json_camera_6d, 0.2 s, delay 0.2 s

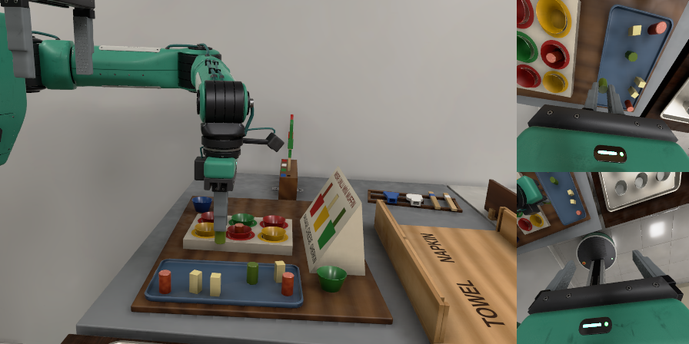R -248 -130 549, -4 97 25, -18 24 -95, 110. L -66 87 784, -4 97 25, -1 25 -97, 18. Base. Camera 386, 4 -97 -25
{"right": {"position": [-0.248, -0.130, 0.549], "rotation": [0.983, 0.084, -0.162, -0.178, 0.241, -0.954], "gripper": 0.110}, "left": {"position": [-0.066, 0.087, 0.784], "rotation": [0.999, 0.040, 0.002, -0.008, 0.247, -0.969], "gripper": 0.018}, "base": [0.000, 0.000, 0.000]}

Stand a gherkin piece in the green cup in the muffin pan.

{"right": {"position": [-0.247, -0.131, 0.550], "rotation": [0.983, 0.085, -0.162, -0.178, 0.239, -0.955], "gripper": 0.110}, "left": {"position": [-0.047, 0.059, 0.878], "rotation": [0.999, 0.043, 0.002, -0.009, 0.247, -0.969], "gripper": 0.015}, "base": [0.000, 0.000, 0.000]}
